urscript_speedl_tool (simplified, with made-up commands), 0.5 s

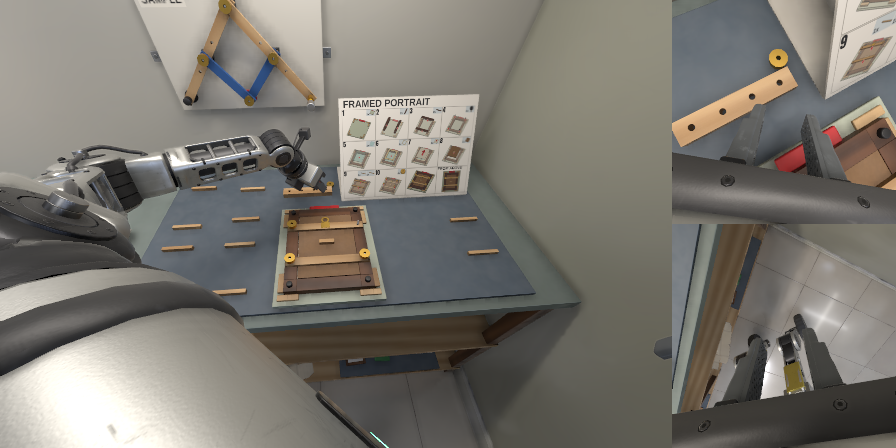R 392 296 62, 0 100 0, 66 0 -75, 36. L -57 445 552, 33 83 45, 81 0 -58, 36. Base. Head 36 48. Camera 526, 0 74 67, 100 0 0

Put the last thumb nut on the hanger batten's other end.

right: speedl(in_tool([0.000, 0.000, 0.000, 0.00, 0.00, 0.00]), a=5)
right: rq_move(172)
left: speedl(in_tool([0.093, -0.021, 0.103, 0.12, 0.05, -0.20]), a=5)
left: rq_move(171)
set_base([0.000, 0.000, 0.000])
set_head([0.00, 0.00])
